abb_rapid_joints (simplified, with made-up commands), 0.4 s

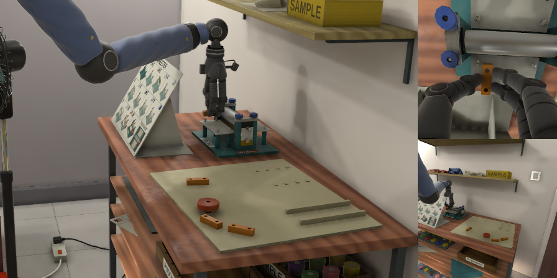R joints 33 12 -4 65 55 -105 72, 881 -447 876, 0 0 -100, -64 -77 0, 13, tips 0 -20 177, 15 16 178, -15 16 178. Torso joints 931. Base. Camera -1006 -1558 1464, 82 49 -30, 52 -85 4
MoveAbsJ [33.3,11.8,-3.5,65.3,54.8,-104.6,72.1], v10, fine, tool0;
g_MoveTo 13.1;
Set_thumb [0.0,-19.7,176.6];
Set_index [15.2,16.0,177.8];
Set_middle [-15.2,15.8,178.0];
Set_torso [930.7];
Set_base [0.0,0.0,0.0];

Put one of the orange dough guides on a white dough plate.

MoveAbsJ [35.2,10.0,-2.7,61.8,54.0,-102.0,71.8], v60, fine, tool0;
g_MoveTo 0.5;
Set_thumb [0.0,-8.4,172.4];
Set_index [15.2,8.4,175.4];
Set_middle [-15.2,8.3,175.5];
